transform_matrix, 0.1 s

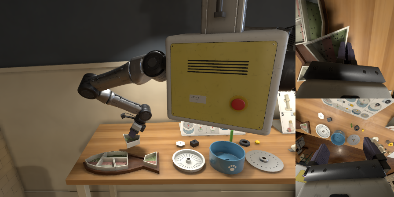R 516 49 488, -1 7 -100, 79 -61 -5, 94. L 181 493 110, -14 50 -86, 96 27 1, 4. Base. Camera -614 -77 690, 82 46 -35, 47 -88 -6
right matrix: 0.608 0.794 -0.009 0.516 0.793 -0.606 0.070 0.049 0.050 -0.050 -0.998 0.488; gripper: 0.094
left matrix: -0.236 0.962 -0.136 0.181 0.823 0.272 0.499 0.493 0.517 0.006 -0.856 0.110; gripper: 0.004
base: 0.000 0.000 0.000

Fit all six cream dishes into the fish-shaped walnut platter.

right matrix: 0.608 0.794 -0.009 0.515 0.793 -0.606 0.070 0.049 0.050 -0.049 -0.998 0.488
left matrix: -0.143 0.986 -0.083 0.136 0.845 0.165 0.508 0.449 0.515 0.003 -0.857 0.104; gripper: 0.000
